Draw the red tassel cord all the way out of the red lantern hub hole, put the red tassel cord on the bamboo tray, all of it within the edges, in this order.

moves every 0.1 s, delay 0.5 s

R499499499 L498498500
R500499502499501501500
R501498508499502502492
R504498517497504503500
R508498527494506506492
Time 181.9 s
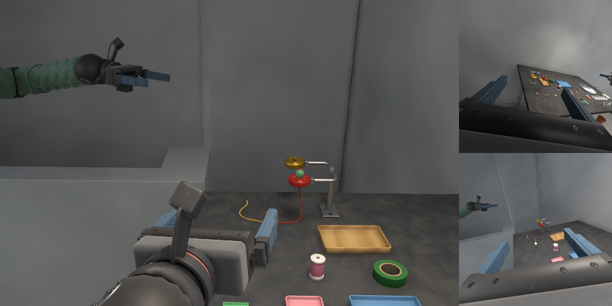C522 R499568367530507595595488471110e384638297 L455565541593507463464491407110e308588638

R511497537492508508500
R512498544491510510492e524478500
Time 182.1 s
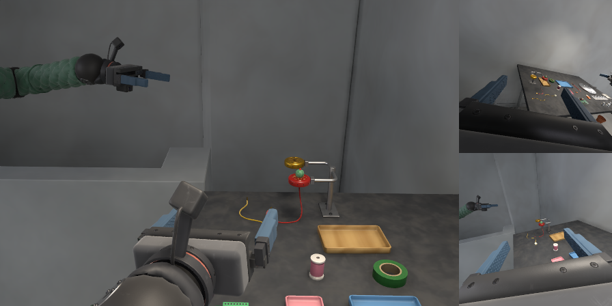C522 R500568368530508595595489471110e384638297 L455565541593507463464490407110e308588638

R513499546490511510500e529477505
R513498547490511510492e533476509
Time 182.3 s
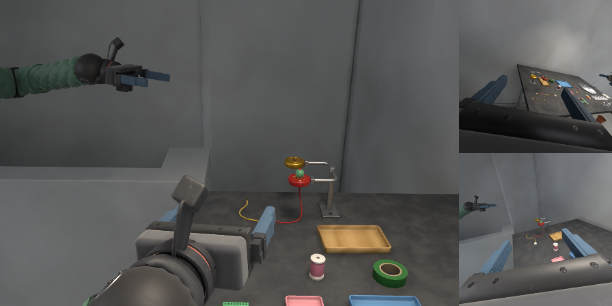C522 R500568370532509594595490469102e384638297 L455565541593507463464490407110e308588638

R513498547490511511500e537476515
R513499545490511511492
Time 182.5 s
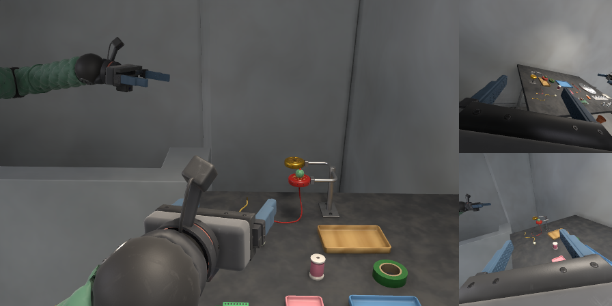C522 R503567377536516592593493465094e386635296 L455565541593507464464490407110e308588638

R513499546490511510500
R513500546490511510492
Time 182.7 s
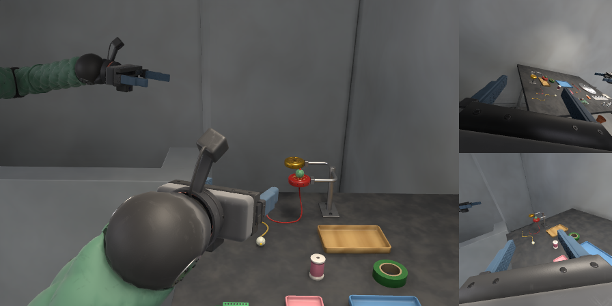C522 R506567386541525588591498459086e390630295 L455565541593507464464490407110e308588638

R512500545491511510500
R512500544491511510492
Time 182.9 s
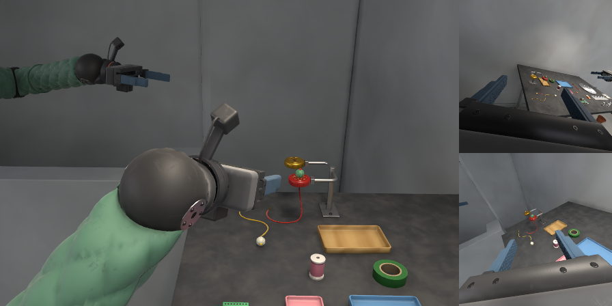C522 R509567397545534582587501451078e397625296 L455565541593507463464490407110e308588638

R512501544490511511500
R512501544490511511492e539478549
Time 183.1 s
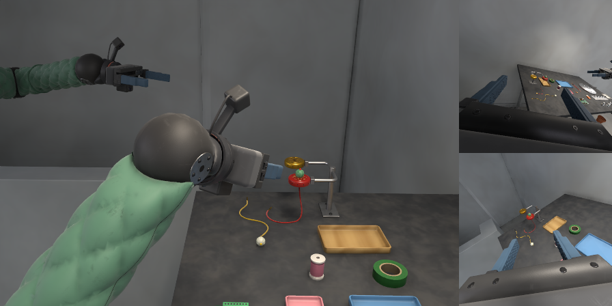C522 R513568409549546574582505443070e410617303 L455565541593507464464490407110e308588638

R512502544490511510500
R513503544490510510500
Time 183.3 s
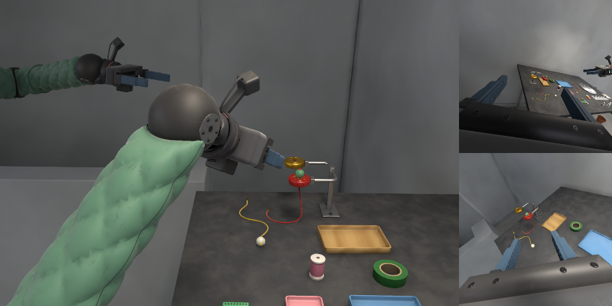C522 R515568417550553568578506437062e414615306 L455565541593507464464490407110e307588638

R513504542491510510500
R513506544490511510500
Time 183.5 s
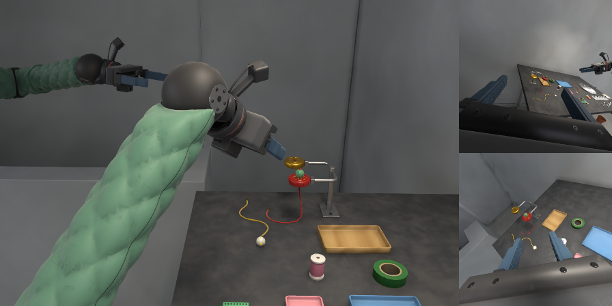C522 R518569427551561560572508431054e423610314 L455565541593507464464490407110e308588638

R513510543490511510500
R514513542490511511497
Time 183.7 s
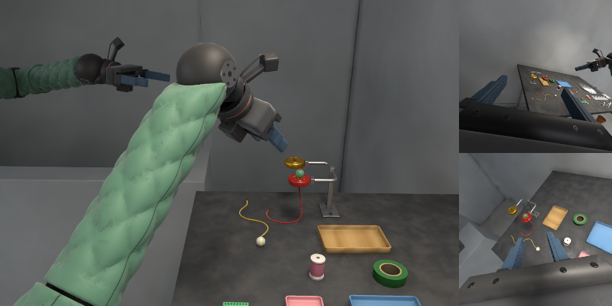C522 R522569437550570551565508425046e431605324 L455565541593507464464490407110e308588638

R513516533492510509500
R511517524493508507500
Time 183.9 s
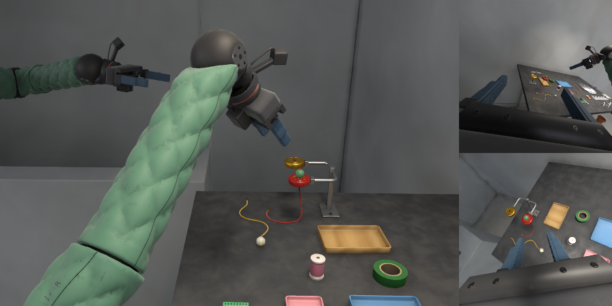C522 R525570446548577542559507419046e438600334 L455565541593507464464490407110e308588638

R508515512495505505500e505498531
R504510506497503503500
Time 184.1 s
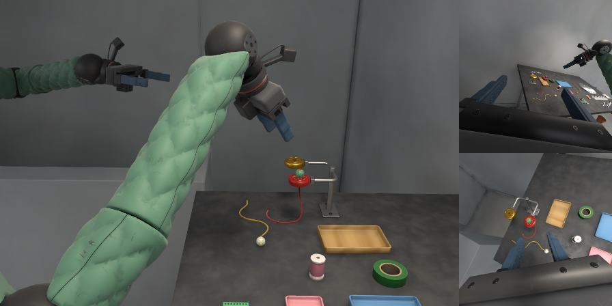C522 R528573456545584532551506414046e444594345 L455565541593507464464490407110e308588638

R501505501499502501500 L499498498
hold
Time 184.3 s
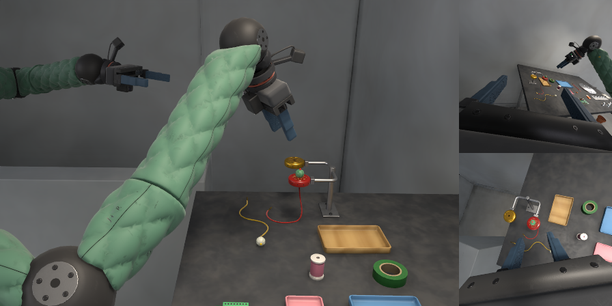C522 R532576465539589523544503410043e449589357 L455565541593507464464490407110e308588638

R499499499500500500500
hold
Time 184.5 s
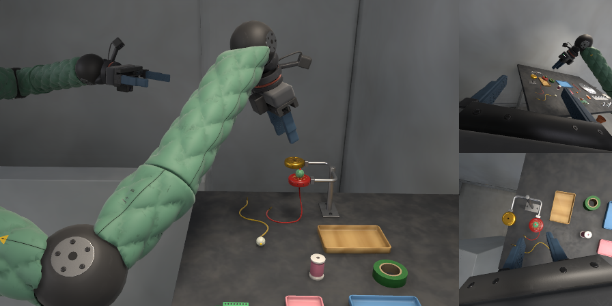C522 R534580469536592516539501408043e451586365 L455565541593507463464490407110e308587638

L498498500
hold
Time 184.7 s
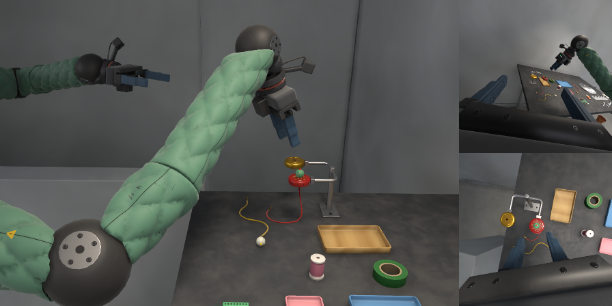C522 R535583470535593514537500407043e451587369 L455565541593507463464490407110e308588638

hold
R499497498
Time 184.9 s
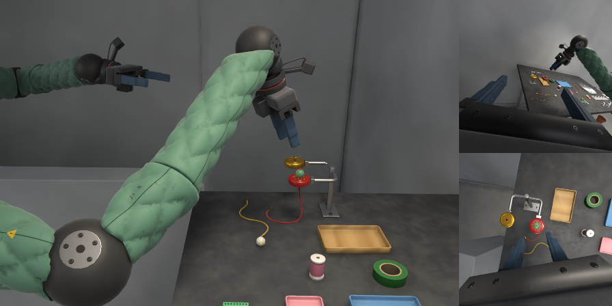C522 R535583470535593514537500407043e451587369 L455565541593507464464490407110e308587638

R498497497
hold
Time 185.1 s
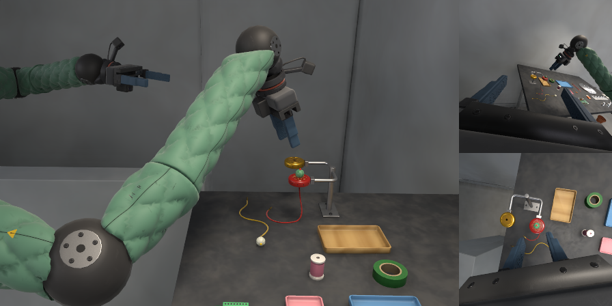C522 R535583471534593514537500407043e451587369 L455565541593507463464490407110e308587638

hold
hold
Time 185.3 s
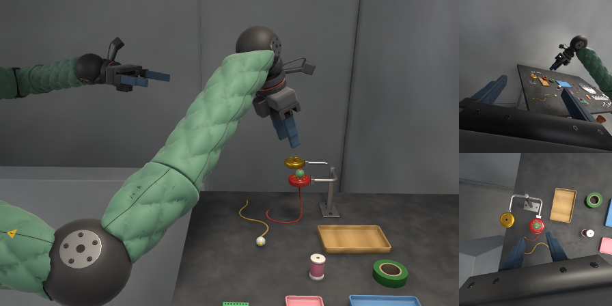C522 R535583470534593514537500407043e451587369 L455565541593507463464490407110e308587638

R501501500
R503506500
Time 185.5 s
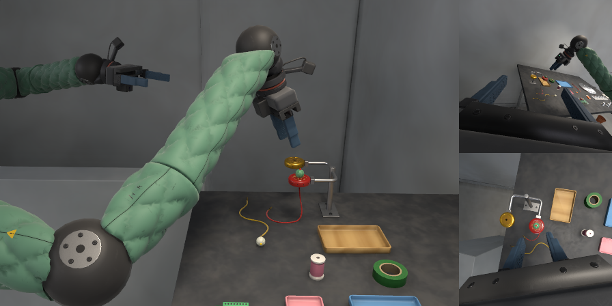C522 R535582470535593514537500407043e451587369 L455565541593507463464490407110e308587638

R505514501
R508521502 L499499499
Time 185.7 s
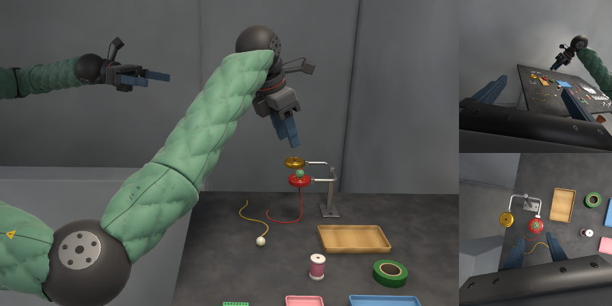C522 R535582470534593514537500407043e451587369 L455565541593507463464490407110e308587638

R510525503
R509525503
R508522503
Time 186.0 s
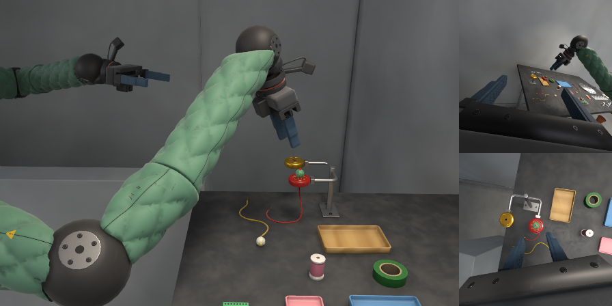C522 R535583470535593514537500407043e451587369 L455565541593507463464490407110e308587638

R507519503
R505516502
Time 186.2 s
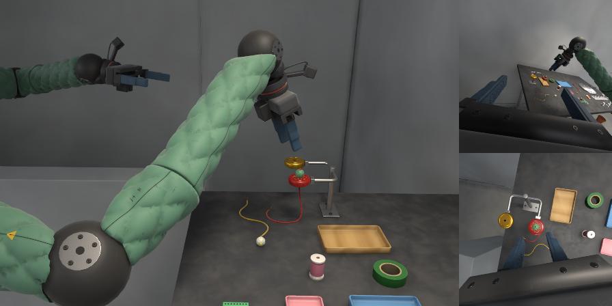C522 R537587471534593514537500407043e451589370 L455565541593507463464490407110e308587638

R504513501
R502508501
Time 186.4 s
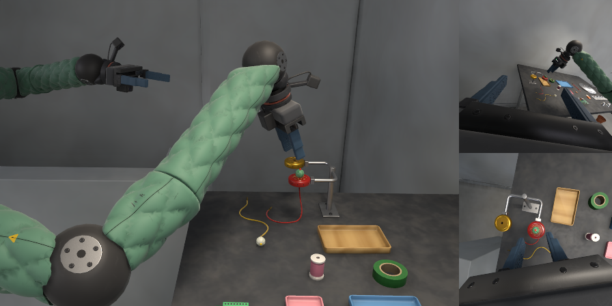C522 R539592471534593513537500407043e451590370 L455565541593507463464490407110e308587638

R501503500
R500500499
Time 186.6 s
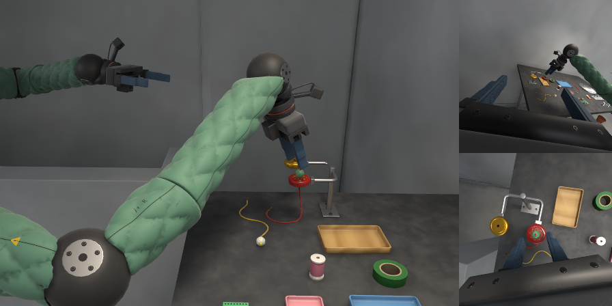C522 R541598472534593514537500407043e450592371 L455565541593507463464490407110e308587638

hold
R499499499500500500460
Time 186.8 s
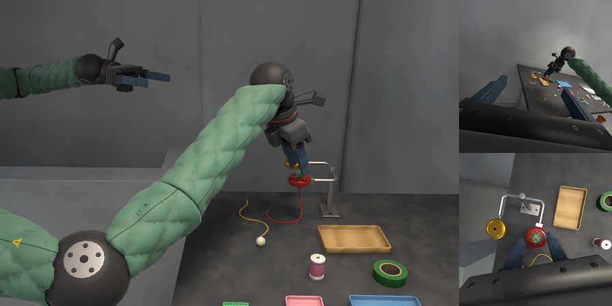C522 R542602473534593513537500407043e450593372 L455565541593507463464490407110e308587638

R499498499500500500460
R499498499500500500460
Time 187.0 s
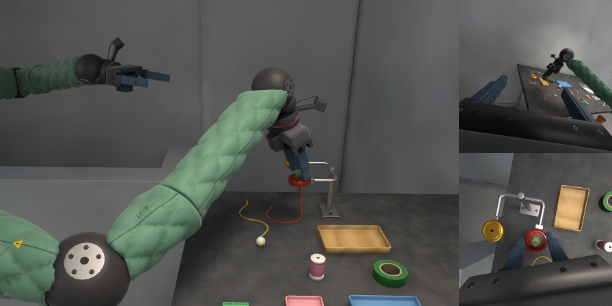C522 R543603473534593514537500407043e450594372 L455565541593507463464490407110e308587638

R499498499500500500469
hold
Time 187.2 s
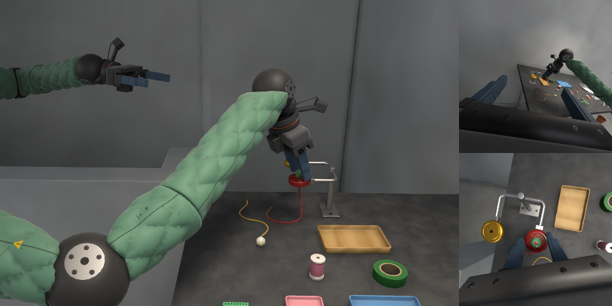C522 R543604473534593514537500407043e450594372 L455565541593507463464490407110e308587638

hold
hold
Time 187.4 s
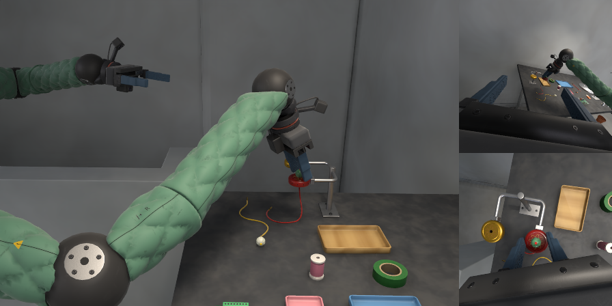C522 R543604473534593514537500407030e450594372 L455565541593507463464490407110e308587638

hold
hold
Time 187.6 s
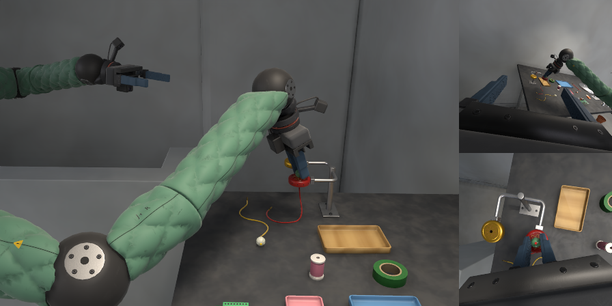C522 R543604473534593513537500407019e450594372 L455565541593507463464490407110e308587638

hold
R498498500
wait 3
R499493499501500500500
R499486499
R499476499501501499500
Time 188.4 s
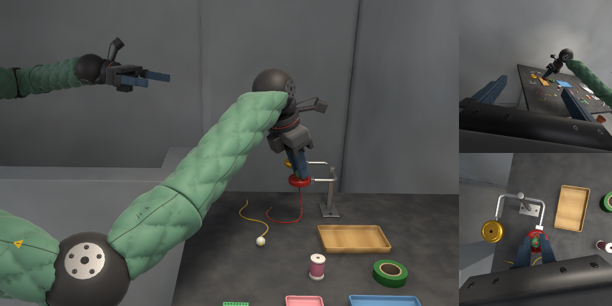C522 R543604473534593513537500407019e450594372 L455565541593507463464490407110e308587638

R499468499e504487510
R499462498500501499500e505483511
R499459498500501498500e506480511
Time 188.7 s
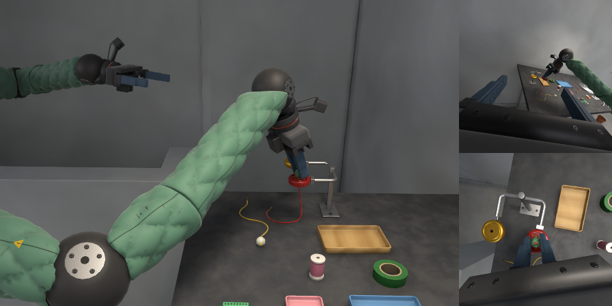C522 R543604473534593513537500407019e450594372 L455565541593507463464490407110e308587638

R500459498
R500461498501501499500
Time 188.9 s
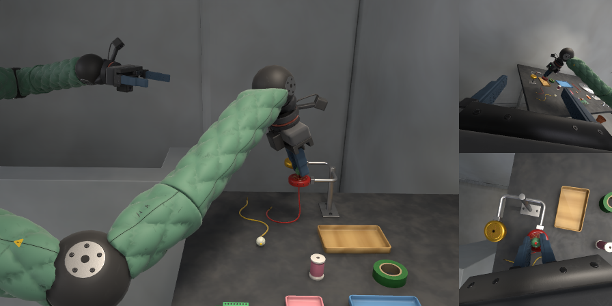C522 R543601473534593514537500407019e450593372 L455565541593507463464490407110e308587638

R499466498501501499500
R499470499
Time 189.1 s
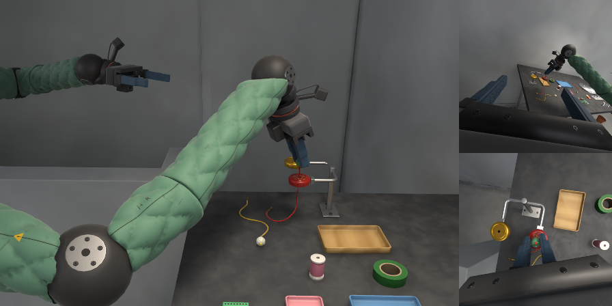C522 R543595473535593514536501407019e451590373 L455565541593507463464490407110e308587638

R499475499500501499500
R499476499
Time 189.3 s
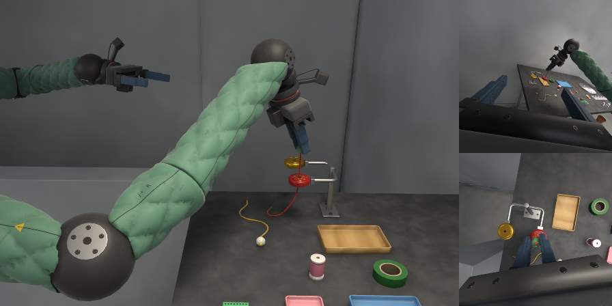C522 R543587473536592514535500406019e452586374 L455565541593507463464490407110e308588638

R499479499501500499500
R499480499501500499500
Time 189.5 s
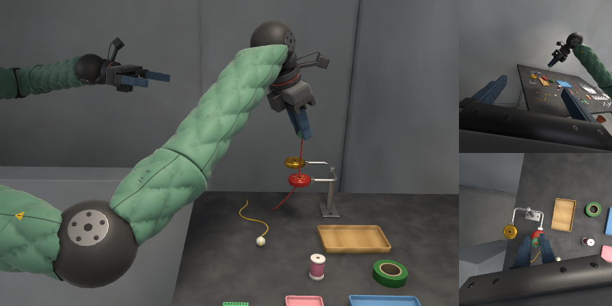C522 R543579473537592514535500406019e453581374 L455565541593507463464490407110e308587638

R499480498
R498480499500501499500
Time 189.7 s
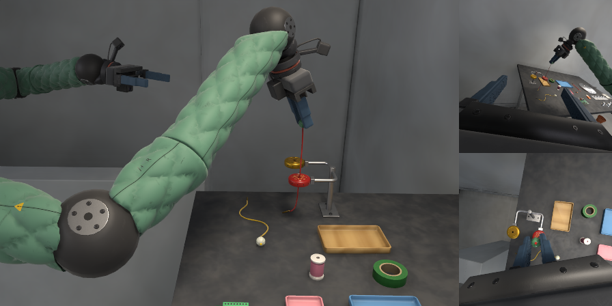C522 R543572473538592514534500406019e454578375 L455565541593507463464490407110e308587638

R498481499e501493511
R499480499
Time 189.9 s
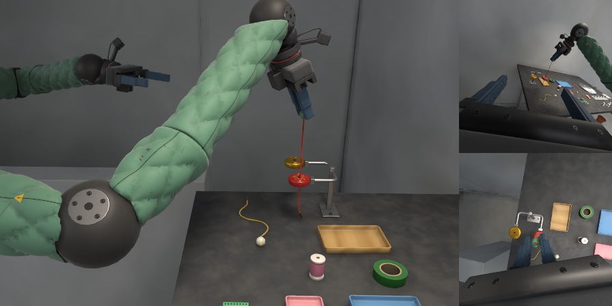C522 R544567473538591514534500406019e454573376 L455565541593507463464490407110e308587638

R499481499500500499500
R499480498
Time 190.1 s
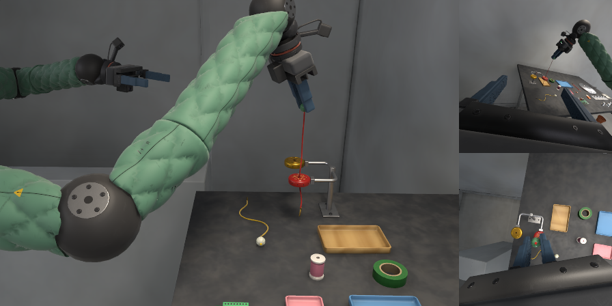C522 R544564473539591515534501406019e454572376 L455565541593507463464490407110e308587638

R499480498501501499500
R499478498
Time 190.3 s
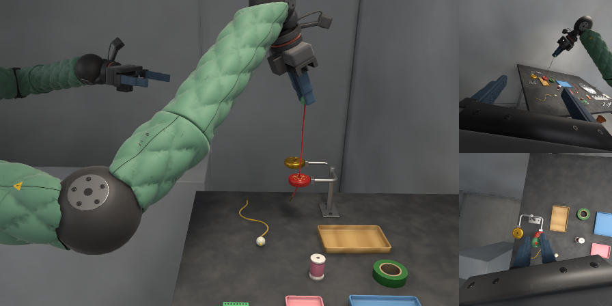C522 R544559473540591514533500406019e455569377 L455565541593507463464490407110e308588638

R498478499
R498478499500500499500
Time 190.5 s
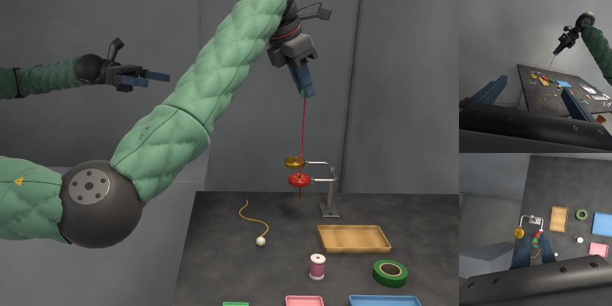C522 R544556473540591514533500406019e455568378 L455565541593507463464490407110e308588638

R499478499
R499480498501501499500
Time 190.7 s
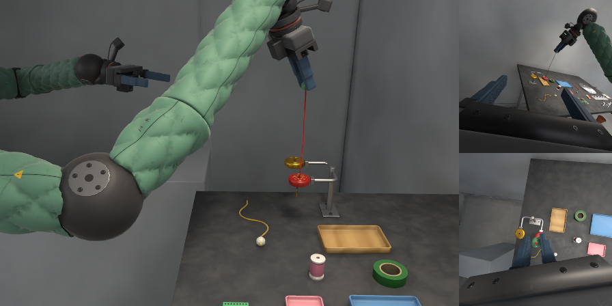C522 R544552473541590514533500406019e455566378 L455565541593507463464490407110e308588638

R499484499
R499488499
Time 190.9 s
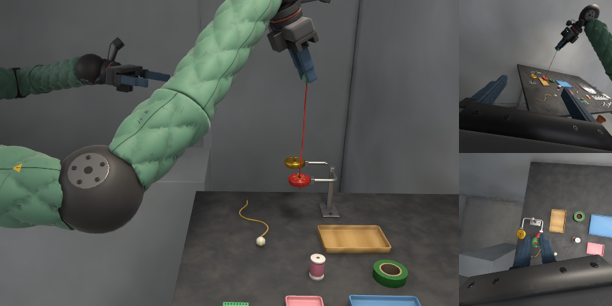C522 R544548473541590514532501405019e455563379 L455565541593507463464490407110e308588638

R499493499
hold
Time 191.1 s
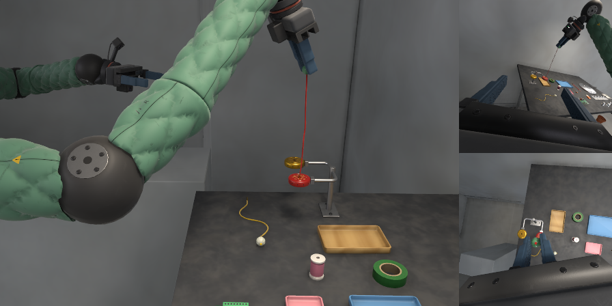C522 R544543473541590514532500405019e455560379 L455565541593507463464490407110e308588638

R498498499
hold
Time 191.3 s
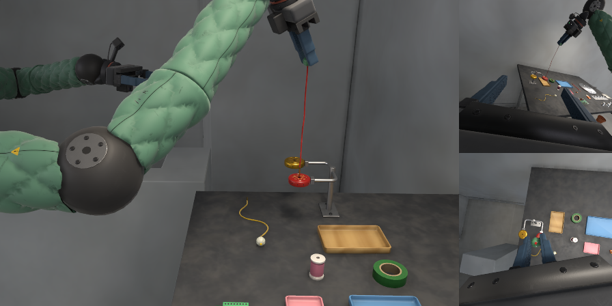C522 R544539473542590515532501405019e455557380 L455565541593507463464490407110e308588638

hold
hold
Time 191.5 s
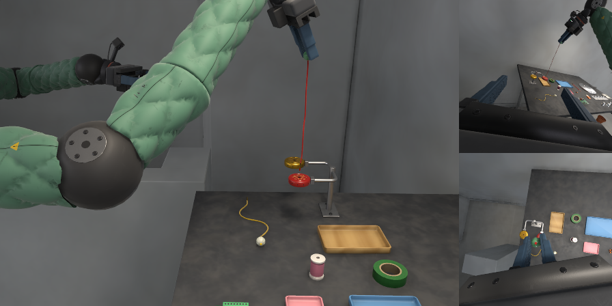C522 R544536473542589515531501405019e455555380 L455565541593507463464490407110e308588638

hold
hold
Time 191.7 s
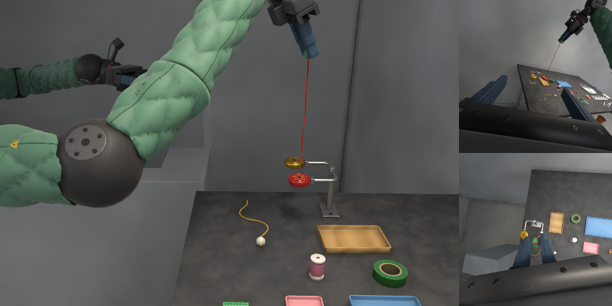C522 R544536473542589515531501405019e455555380 L455565541593507463464490407110e308588638

hold
hold
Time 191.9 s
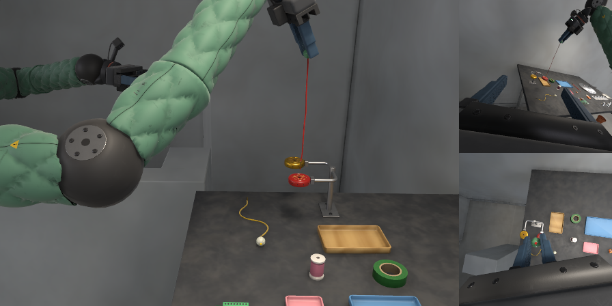C522 R544536473542589515531501405019e455555380 L455565541593507463464490407110e308588638

hold
hold
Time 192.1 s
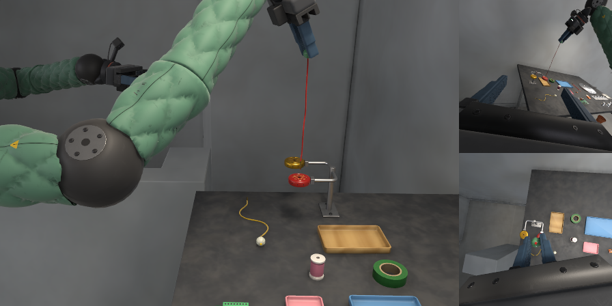C522 R544536473542589515531501405019e455555380 L455565541593507463464490407110e308588638

hold
hold
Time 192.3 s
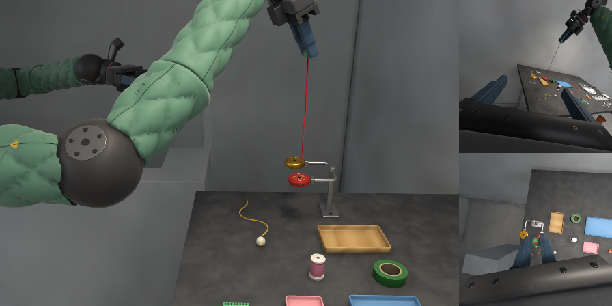C522 R544536473542589515531501405019e455555380 L455565541593507463464490407110e308588638

R501498496
R504498492
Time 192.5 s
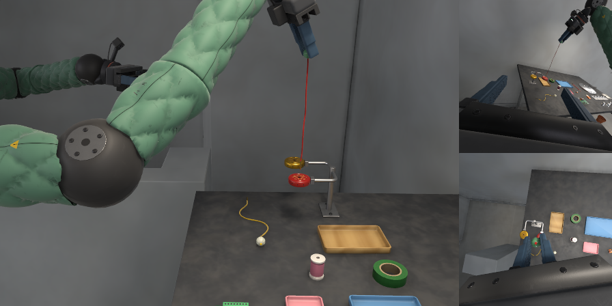C522 R544536473542589515531501405019e455555380 L455565541593507463464490407110e308588638

R508497486500501500500
R512497480
